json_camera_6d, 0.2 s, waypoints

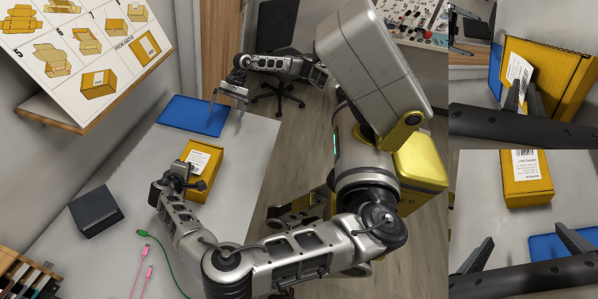R 4 -139 964, -32 91 26, -94 -33 -1, 110. L -117 71 825, 21 -21 95, -21 94 26, 14. Base. Camera 770, 5 -66 -75
{"right": {"position": [0.004, -0.139, 0.964], "rotation": [-0.080, 0.245, -0.966, -0.945, -0.328, -0.006], "gripper": 0.110}, "left": {"position": [-0.117, 0.071, 0.825], "rotation": [0.955, 0.253, -0.157, -0.207, 0.944, 0.257], "gripper": 0.014}, "base": [0.000, 0.000, 0.000]}

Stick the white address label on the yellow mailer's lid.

{"right": {"position": [0.004, -0.139, 0.963], "rotation": [-0.080, 0.246, -0.966, -0.945, -0.328, -0.006], "gripper": 0.110}, "left": {"position": [-0.120, 0.077, 0.818], "rotation": [0.955, 0.252, -0.159, -0.207, 0.945, 0.255], "gripper": 0.014}, "base": [0.000, 0.000, 0.000]}
